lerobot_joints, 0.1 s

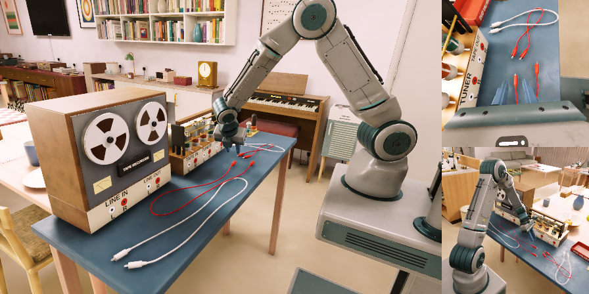R joints -26 34 -15 113 -40 42 125, 535 -17 878, 10 -55 -83, -99 -17 0, 30. Torso joints 488. Base. Camera 138 806 1264, 45 -81 -38, -87 -49 3
{"j1.pos": -25.6, "j2.pos": 34.3, "j3.pos": -15.5, "j4.pos": 113.3, "j5.pos": -39.6, "j6.pos": 42.1, "j7.pos": 124.6, "grip.pos": 28, "t1.pos": 488.0, "forward.pos": 0.0, "left.pos": 0.0, "turn_left.pos": 0.0}

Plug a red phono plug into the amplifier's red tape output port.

{"j1.pos": -25.5, "j2.pos": 35.1, "j3.pos": -15.7, "j4.pos": 113.3, "j5.pos": -39.8, "j6.pos": 41.3, "j7.pos": 124.9, "grip.pos": 28, "t1.pos": 487.9, "forward.pos": 0.0, "left.pos": 0.0, "turn_left.pos": 0.0}
